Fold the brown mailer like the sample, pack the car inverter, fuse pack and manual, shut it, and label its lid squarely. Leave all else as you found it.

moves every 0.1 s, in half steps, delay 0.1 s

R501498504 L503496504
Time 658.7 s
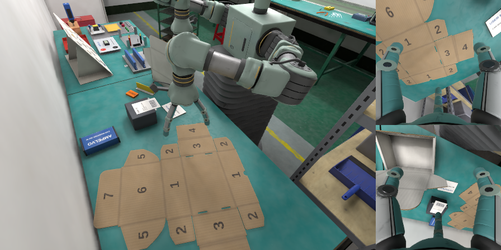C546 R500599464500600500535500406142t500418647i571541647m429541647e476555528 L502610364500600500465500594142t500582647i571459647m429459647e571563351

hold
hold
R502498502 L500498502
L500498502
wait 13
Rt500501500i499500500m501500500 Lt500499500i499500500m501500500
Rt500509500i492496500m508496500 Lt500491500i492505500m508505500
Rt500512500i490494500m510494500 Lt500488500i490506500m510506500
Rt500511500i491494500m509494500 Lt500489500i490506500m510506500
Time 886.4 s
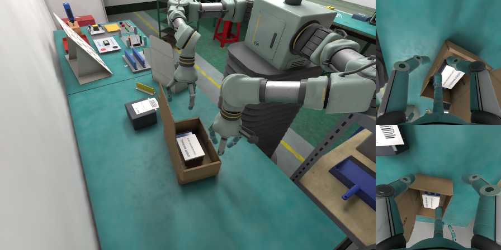C546 R503625407495597477600503491103t500440647i552530647m449530647e497563490 L536628349499600500470500404040t500528647i524486647m476486646e599548324

R521498471500488500500 L542498484500488498500 B500505477
R521496471498490500500 L544496485500488500500 B501504478
R521496471498490500500 L542496484500490500500 B501504479
R519498472498490500500 L542498486500490500500 B500504480
R519498474500490500500 L540496486500490500500e533502493 B500504480
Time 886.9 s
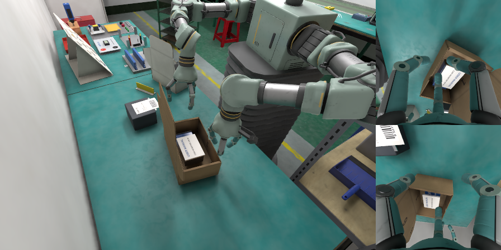C546 R503625407495597477600503491103t500440647i552530647m449530647e501563491 L536628349500600500471500404040t500528647i524486647m476486646e598550320

R521498473500490500500 L540496486500490500500e533502493 B500504481
R520496476500490500500 L538496486500490500500 B500504481
R518498476500490500500 L536498487500490500500 B500504482
R518496476500490500500 L534498487500492500500 B500503483
R516496479500492500500 L532496488500492500500 B501503484
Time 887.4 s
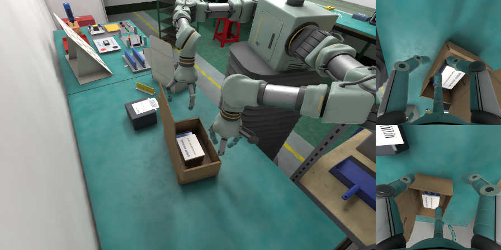C546 R504625406496597477600502492103t500440647i552530647m449530647e505563490 L537628349500600501471500404040t500528647i524486647m476486646e598551317

R515496481500492500500 L533496490498492500500 B501503484
R515498481500492500500 L531496490500492498500 B500503484
R515498481498492500500 L529498490500492500500 B500503485
R515498483498494500500 L529496490500494500500 B500502487
R515496483498494500500 L529498490500494500500 B500502488
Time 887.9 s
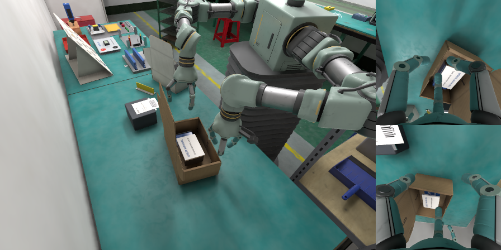C546 R503625406496597477600502492103t500440647i552530647m449530647e507563491 L537628349500600500471500404040t500528647i524486647m476486646e597554315

R513498483500494500500 L525498491500494500500 B500502488
R511496486500494500500 L523496493500494500500 B500503488
R512498488 L521496494498494500500 B500502490
R510498488500496500500 L519496494 B500502491
R510498490500496502500 L519498494500496500500 B500501491
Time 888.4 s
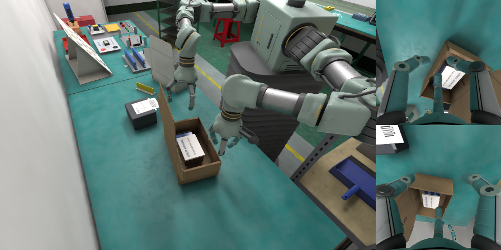C546 R504625406496597477600502491103t500440647i552530647m449530647e510563490 L537628349500600500471500404040t500528647i524486647m476486646e597556314

R509496492500496500500 L518496497500496500500 B500502492
R509496492500496500500 L515498495500496500500 B500501493
R509496492500496500500 L514496497 B500501494
R507498493 L511498496500498500500 B500501495
R506498497 L512496500500498500500 B500501496
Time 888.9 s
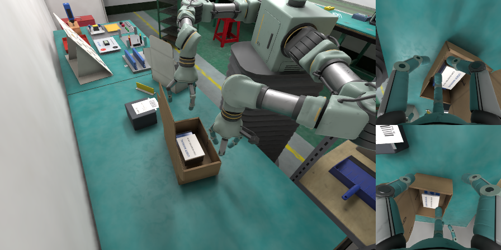C546 R504625406496597477600502492103t500440647i552530647m449530647e511563490 L537628349500600500471500404040t500528647i524486647m476486646e597558313

R506498497 B500501497
R504498499500498500500 L508496498500498500500 B500500497
R504496499
hold
hold
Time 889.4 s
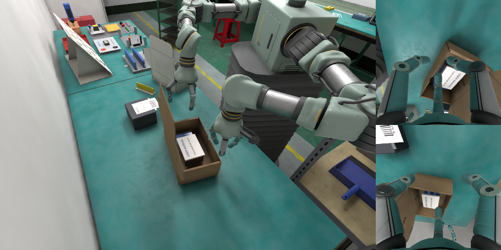C546 R504625406496597477600502492103t500440647i552530647m449530647e511563490 L537628349500600500472500404040t500528647i524486647m476486646e597559312

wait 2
L502496502
hold
R503496504e501506496 Le498508500
Re501508496 Le498514500
Re501512496 Le500522500
Re503512495 Le500526500
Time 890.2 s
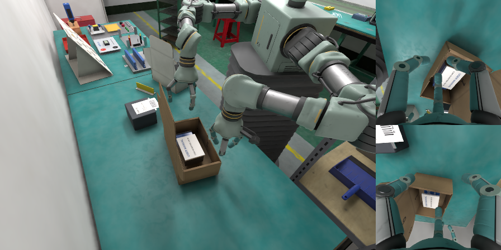C546 R504625406496597477600502492103t500440647i552530647m449530647e511564490 L537628348500600500472500404040t500528647i524486647m476486646e598561312

Re503514495 L502494502e498528502
Re503516495 Le498534502
R502494502e505516495 Le498534502
Re505518495 Le496536503
Re505520495 Le496538503
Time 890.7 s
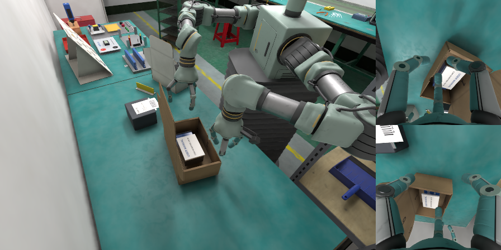C546 R504625406496597477600503492103t500440647i552530647m449530647e512567490 L537627348500600500472500404040t500528647i524486647m476486646e598568313

Re505520495 Le494536503
Re507518495 Le494532503
Re507520495 Le494532503
Re507520495 Le494532503
Re507520495 Le494530503
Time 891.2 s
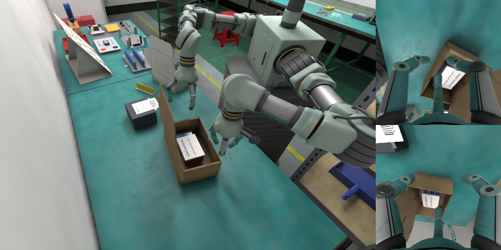C546 R504625406496597477600502492103t500440647i552530647m449530647e513571490 L537627348500600500472500404040t500528647i524486647m476486646e598576313

R500498502e509518494 Le494528503
Re509520494 L501498504e493528505
Re509520494 Le493528505
Re509518494 Le495522505
R503498504 L502498502
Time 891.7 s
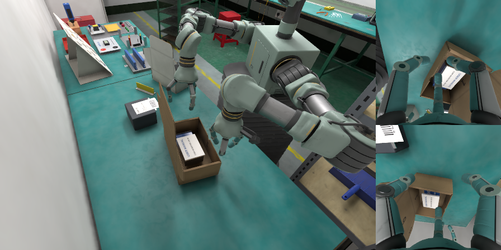C546 R504625406496597477600503492103t500440647i552530647m449530647e515574489 L537628349500600500472500404040t500528647i524486647m476486646e597581314

Re505510495 Le496512503
L502498502
hold
hold
hold
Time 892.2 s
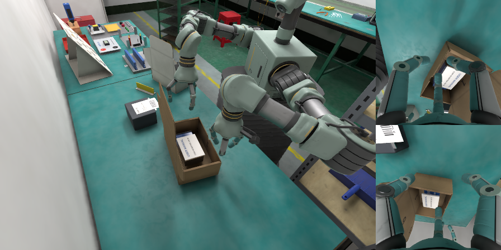C546 R504625406496597477600502492103t500440647i552530647m449530647e515575489 L537627349500600500472500404040t500528647i524486647m476486646e597583314

hold
R503494495486502503500t500509500i494497500m507496500 L497496484504512509500
R504488487473504507500t500513500i491495500m510494500 L490492467507524517500
R493480487468494512500i491495500m510494500 L485488452513532524500
R484476491471482518500i490494500m510494500 L483486446513536526500
R471474499480472522500t500503500i490494500m510494500 L483486446513536526500
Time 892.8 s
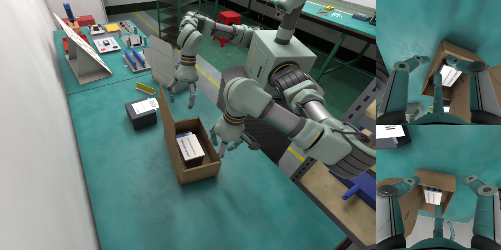C546 R503623404492593465600506492081t500452647i543525647m458524647e513578495 L535627343491599506460502408040t500528647i524486647m476486646e603589312

R466474503487466525500t500508500i490494500m510494500 L483486446511536526500
R461472508491462526500t500512500i489494500m510494500 L482486449509536527500
R461472508493460526500t500512500i489493500m510494500 L482486450509538527500
R459472510495460525500t500512500i495497500m504497500 L480484451505540526500
R461474510497462525500t500506500i495497500m504497500 L479482453503540526500
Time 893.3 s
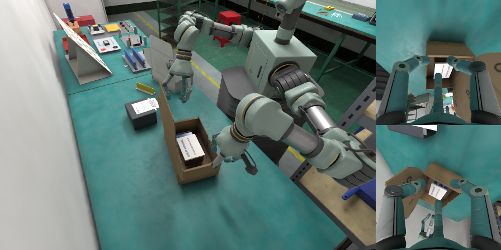C546 R495618404487588454596523516049t500466647i528516647m473516647e512578500 L531624333476595518437499422040t500528647i524486647m476486646e608597312

R461474510497462525500t500501500i497498499m502499500 L477480456501540524500
R461474510497462525500t500504498i492496497m507496498 L476480460499540525500
R461474510497460525500t500502500i499500500m501500500 L474478462497540525500
R459474510497460525500 L473476465494540524500
R459476510497462525500m498501501 L473476467492540524500
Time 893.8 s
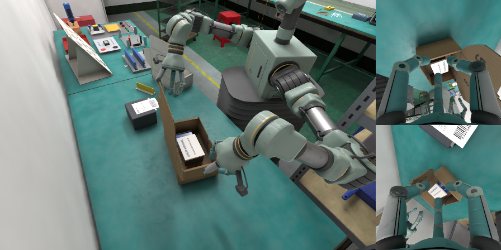C546 R487613405485584448583539540037t500472646i522513646m477513646e512578503 L525620324467590527419487443040t500528647i524486647m476486646e608597312

R461474510497462527500 L473476468492540522500
R461476510499462527500 L473476468490540522500
R461474510499460527500 L472474471490540522500
R459474510497460525500 L472472471489538525500
R463476509496462523500 L472472471486538523500
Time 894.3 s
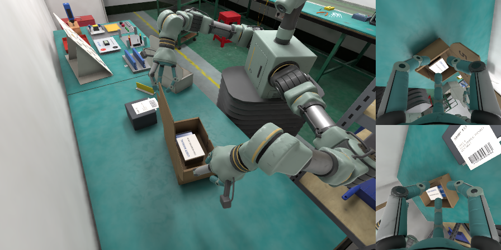C546 R478608406485581443560553560040t500472647i524514647m476514647e512578503 L519616317461586532409471469040t500528647i524486647m476486646e605592312

R473482509497474517500 L472474473486538523500
L472472473486540523500
L472474473488540523500
L472472473488540523500
L472474473488538523500
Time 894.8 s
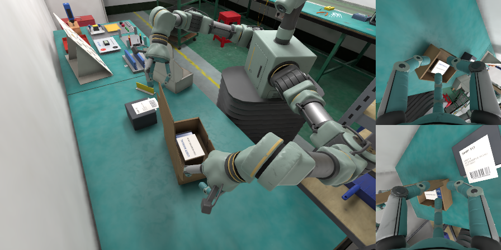C546 R474605407487579440546559567040t500472647i524514647m476514647e512578503 L513611311457583536411455498040t500528647i524486647m476486646e599587313

L472474473486538523500
L472472473486538523500
L473474475486538523500
L480480483491528516500
hold
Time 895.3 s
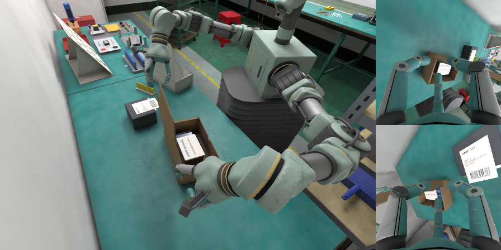C546 R474605407487579440546559567040t500472647i524514647m476514647e512578503 L506606305455579541422443525040t500528647i524486647m476486646e590581316

hold
hold
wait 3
R501498504
R501498504 L501496506
hold
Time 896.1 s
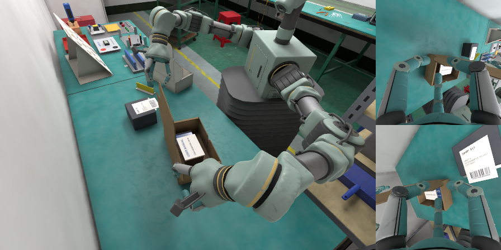C546 R474605407487579440546559567040t500472647i524514647m476514647e512578504 L505605304455579542425441529040t500528647i524486647m476486646e589580316

hold
hold
hold
R511512482t500506500i495497500m505497500 L499512525t500495500i496503500m504502500
R521528461 L495528548
R532544443t500506500i495497500m505497500 L493542567t500495500i495503500m504503500
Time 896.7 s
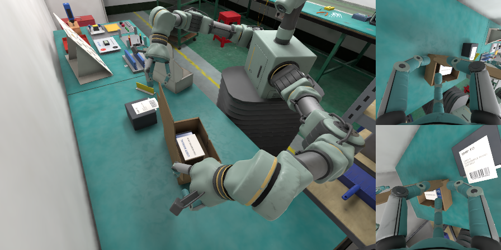C546 R474606406487579440546559566034t500475647i522513647m478513647e512579502 L505606306455579542425441529036t500525647i522487647m478487646e590582315

R533544441t500506500i495497500m505497500 L491544569t500495500i495502500m504503500
R525532459t500506500i495497500m505497500 L494532552t500495500i495502500m504503500
R514516479t500506500i495497500m505497500 Lt500495500i495503500m504502500
Rt500506500i499499500m505497500 Lt500495500i495503500m504502500
Rt500506500m505497500 Lt500495500i500500499m504502500
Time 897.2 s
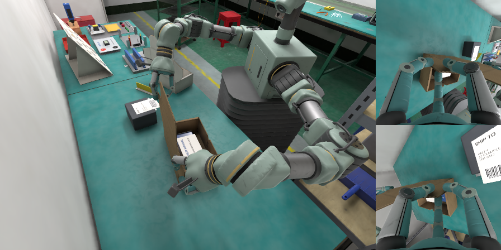C546 R478614397487579440546559567017t500485647i515509647m485508647e512582496 L503614316455579542424441529021t500517647i516491647m483490647e594586314

Rt500506499i501501499m505497499 Lt500495500i502499500m504502500
Rt500506499m505497499 Lt500495500m504503500
Rt500505500m503498500 Lt500495500i501499500m504503500
R505496503500502500500t500499500i499499500m501499499 L505496503500498500500t500495500m504503500
R517498505499512494500t500507496i488494495m511494493 L514496509505488495500t500495500m505502500
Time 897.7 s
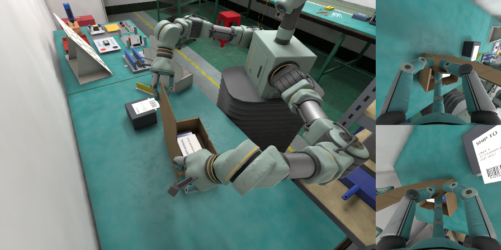C546 R479614396487579440546559567010t500492647i516509647m490506647e512582496 L503614316455579542425441529012t500510647i517491647m489494647e594587314

R530498506497526486500t500515491i479488488m520488486 L527496515511476492500t500499499i498501499m502501499
R542496504494536481500t500520487i475487483m526485480 L537498521516466487500t500492495i488507494m511507493
R545496503494540479500i482493488m525484480 L540498527518460486500t500485490i478512487m520512485
R547496499492540479500t500517489i481492487m523482481 L537496532517460484500t500481488i474513484m525516480
R547496493492540479500t500516490 L534496536518460486500i482506489m523518480
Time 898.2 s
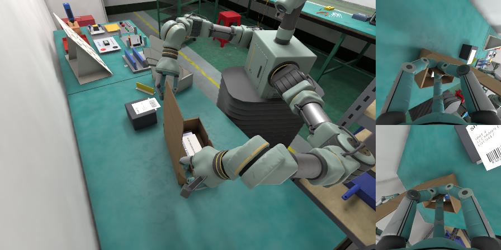C546 R484614397483579441564554554000t500496644i509502643m494508645e512581499 L508614319453579540417445509000t500505645i509498642m493493645e602592312

R548498483492540479500m522481481 L528496541518460486500t500484490i482507488m521519482
R548498474490540478500 L526498548520460488500
R547500470490540478500 L520498551520460488500
R545500469488538480500 L516500552522462488500
R543502467488538480500 L515500554522462490500t500484489m524516480
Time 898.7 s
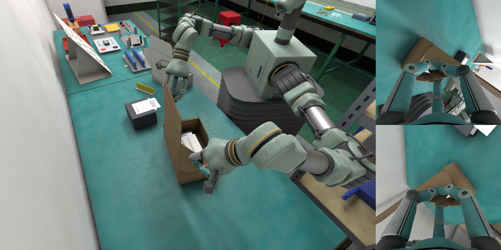C546 R492614394478578442584545529000t500495644i507503642m492507646e512581497 L513614326449578535414454477000t500504644i507497642m491493647e608597312

R542504465484536483500t500517489m526483479 L515504556525464493500
R548514466479530486500 L521514555524470499500
R554526473475522495500e497526484 L528524552524480508500e544558504
R554538485473504507500e486566513 L537538542518496519500m530518477
R553548498475488519500 L541546531512512530500
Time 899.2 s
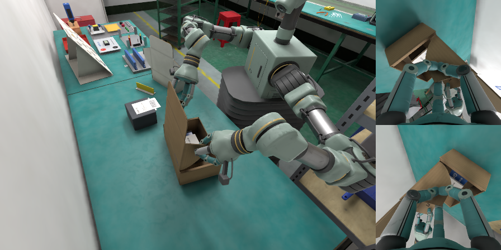C546 R500617389470573439592539502002t500496644i506504642m487508649e512584495 L517617335441573534422461451002t500503643i507496642m486492649e616606312

R547552509479476527500 L539550521503522536500
R539552513484472532500 L535550514497528537500
R531550514486470535500 L530550508493530536500
R527548513488470535500 L525548505490532533500
R518534509493476526500 L517534505492524524500
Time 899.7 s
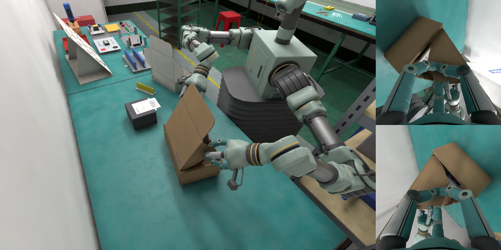C546 R507626391465558426581558507002t500497643i505506642m485506649e509598503 L524626337429557542429442460002t500501642i506494642m484494649e629624317

R515520503
hold
hold
hold
Lt500488493i485511489m532516477
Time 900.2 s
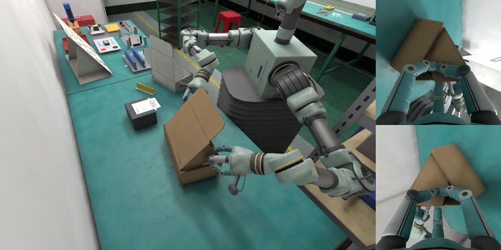C546 R508629392464552423575565510002t500497643i505506642m485507649e509601505 L525629336427552544433434467002t500501641i506494642m484493649e632627318

Lt500503501i498504497m518509488
Lt500533507i523489506m489492499
Lt500553506i539479506m474483500
Lt500552505i537480504m467476498
Lt500541499i525486499m470478495
Lt500531496m483488496
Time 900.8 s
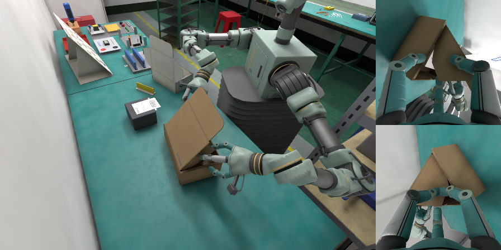C546 R508629392465552423575565510002t500497643i505506642m485506649e509601505 L526630337428553546431436467080t500547647i542476648m457476648e632627318

Lt500523496m496497499
Lt500507499m502502501
L502498500499502496500t500491502i501499500
L504500499498500490500t500487503m502502501
L510504500497498486500t500490502
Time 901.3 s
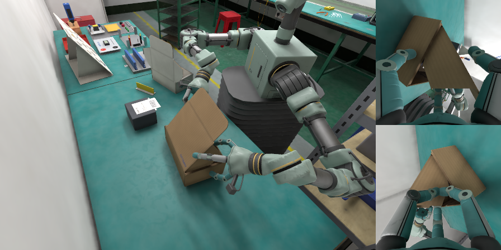C546 R508629392466552422575565511002t500497643i505506642m485506649e509601505 L525630338430554547430436468106t500565645i550471646m449470646e631626318

L518508500495496483500
L529512504495496483500e506496501
L539510503494496481500e511498502
L545498491499490474500t500495501
L548484474503486465500t500492501
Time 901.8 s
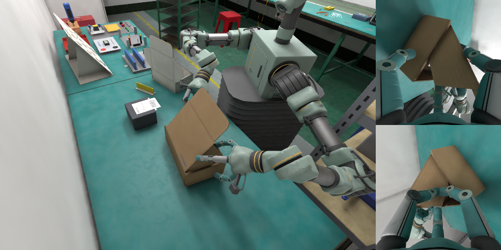C546 R509629392466553422575565511001t500497643i505506642m486506649e509601505 L530632337435563543424444468104t500564646i550471646m450471647e632624317

L545468461506482460500t500493501
L542458453504480458500t500499500
L533444451498480458500t500501500
L519426453488482460500
L496406460475486466500
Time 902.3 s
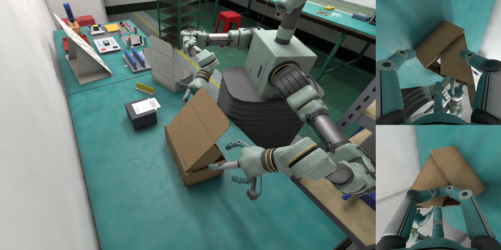C546 R509629391466553422575565511002t500497643i505506642m486506649e509601505 L539626328450578537417467456100t500557647i550471646m450471647e628612314

L474392470463492477500
L459384477456498482500
L452380483453502487500
L449380488451504487500
L449384498453504489500e395398516
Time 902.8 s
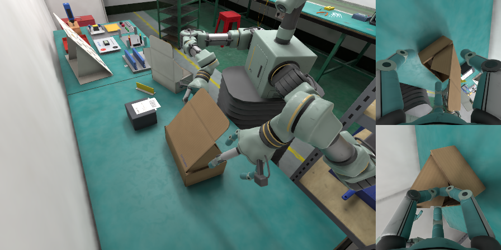C546 R509629391466553422575565511002t500497643i505506642m486506649e509601505 L533604321462592512413469461100t500557647i550471646m450471647e607594312

L447402531459502490500e413390525
L448424567469502490500e429390532
L451454603482500491500e435410533
L455478625492500491500
L459496636499500494500
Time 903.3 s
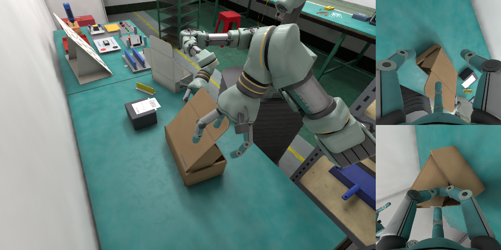C546 R509629392466553422575565511002t500497643i505506642m486506649e509601505 L522588331469595491410468470100t500557647i550471646m450471647e591574317

L462502640501500494500
L462504640503500495500
L463502632503500495500
L474502597
hold
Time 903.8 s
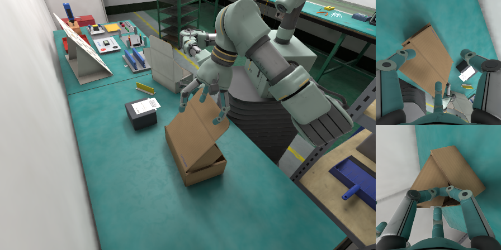C546 R509629391466553422575565511002t500497643i505506642m486506649e509601505 L513589358473596491409472470100t500557647i550471646m450471647e574567325

hold
hold
hold
hold
hold
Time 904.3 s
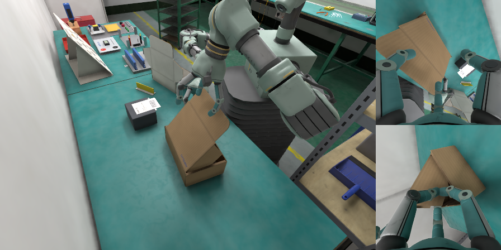C546 R509629391466553422575565511002t500497643i505506642m486506649e509601505 L512589362474596492409472470100t500557647i550471646m450471647e573567326

L520508508500498500500
L538520515500494500500
L555532520500490498500
L557538521500490498500
L552544518502492491500
L542552516505496485500
